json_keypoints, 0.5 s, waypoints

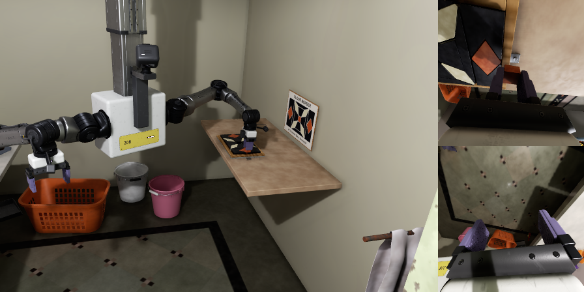R 379 -493 1046, 0 0 -100, 0 -100 0, 94. L 276 556 892, 0 0 -100, 88 -48 0, 28. Base. Camera 1489 -775 1636, -68 62 -39, 66 75 6
{"right": {"points": [379.1, -492.5, 1166.5, 379.1, -435.6, 1046.4, 379.3, -549.6, 1046.6]}, "left": {"points": [275.9, 556.0, 1011.8, 297.0, 544.1, 891.9, 255.1, 566.9, 891.7]}, "base": [0.0, 0.0, 0.000]}

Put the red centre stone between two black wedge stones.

{"right": {"points": [378.8, -492.0, 1166.3, 378.6, -435.1, 1046.2, 378.9, -549.1, 1046.4]}, "left": {"points": [165.6, 611.2, 1011.8, 183.1, 602.5, 891.8, 148.9, 621.3, 891.8]}, "base": [-0.3, 0.2, 0.000]}
